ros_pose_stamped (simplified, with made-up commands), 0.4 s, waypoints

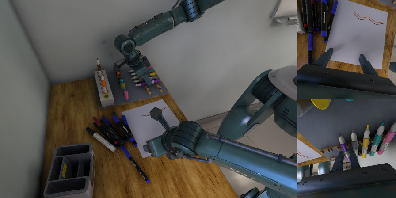R 322 -439 36, -46 5 -89, -12 -99 0, 20. L 429 -151 16, -1 -51 -86, -100 2 0, 80. Base. Camera 603 86 501, -34 -63 -70, -89 45 4
right_pose: {position: {x: 0.3222, y: -0.4392, z: 0.0362}, orientation: {x: -0.969, y: 0.059, z: 0.239, w: 0.013}}
right_gripper: {position: 0.0195}
left_pose: {position: {x: 0.4288, y: -0.1508, z: 0.0161}, orientation: {x: 0.676, y: -0.689, z: 0.185, w: 0.187}}
left_gripper: {position: 0.0800}
base: {forward: 0.0000, left: 0.0000, turn_left: 0.000}

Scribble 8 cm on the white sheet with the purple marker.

right_pose: {position: {x: 0.3224, y: -0.4389, z: 0.0259}, orientation: {x: -0.969, y: 0.058, z: 0.239, w: 0.013}}
left_pose: {position: {x: 0.4279, y: -0.1498, z: 0.0091}, orientation: {x: 0.676, y: -0.690, z: 0.183, w: 0.183}}
base: {forward: -0.0002, left: -0.0001, turn_left: 0.000}
